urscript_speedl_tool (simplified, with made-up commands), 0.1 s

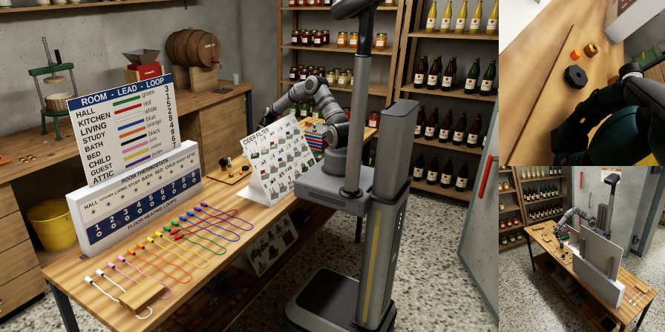R 7 775 1713, 0 100 0, -78 0 -63, 29, tips 13 16 104, 21 59 106, 5 58 105. Base. Camera 823, -2 44 90, 100 4 0

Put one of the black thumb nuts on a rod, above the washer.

speedl(in_tool([-0.014, -0.175, -0.176, 0.00, 0.03, 0.18]), a=5)
rq_move(209)
set_thumb([0.000, 0.000, 0.000])
set_index([0.000, 0.000, 0.000])
set_middle([0.000, 0.000, 0.000])
set_base([0.000, 0.000, 0.00])
